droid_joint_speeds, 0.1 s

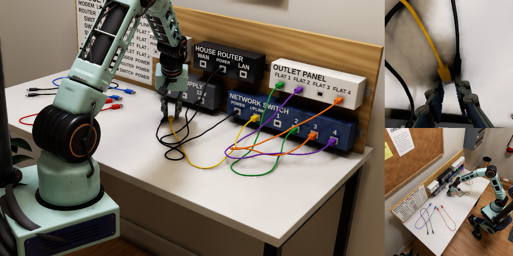R joints -18 33 19 101 1 24 -24, 517 362 826, 23 35 -91, -82 57 1, 23. Torso joints 228. Base. Camera -345 -1007 1492, 52 75 -41, 83 -55 4

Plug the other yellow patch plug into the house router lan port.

[0.13, -0.10, 0.07, 0.20, 0.04, -0.09, -0.08, 0.84, 0.000, 0.000, 0.000, 0.00]
